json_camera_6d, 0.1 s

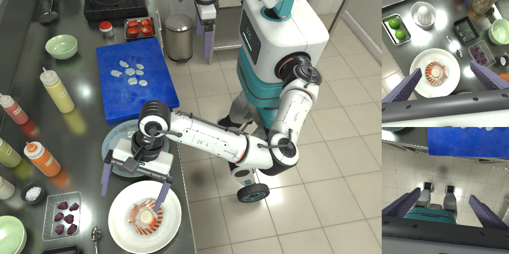R 45 -312 1001, 0 57 82, -17 -81 56, 128. L -153 182 694, -31 77 56, -94 -32 -8, 128. Camera 885, 0 -57 -82
{"right": {"position": [0.045, -0.312, 1.001], "rotation": [-0.986, 0.134, -0.098, -0.166, -0.809, 0.564], "gripper": 0.128}, "left": {"position": [-0.153, 0.182, 0.694], "rotation": [-0.121, 0.553, -0.824, -0.944, -0.320, -0.076], "gripper": 0.128}}

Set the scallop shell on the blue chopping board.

{"right": {"position": [0.045, -0.312, 1.002], "rotation": [-0.986, 0.134, -0.098, -0.166, -0.809, 0.564], "gripper": 0.128}, "left": {"position": [-0.151, 0.183, 0.699], "rotation": [-0.116, 0.576, -0.809, -0.948, -0.307, -0.083], "gripper": 0.128}}
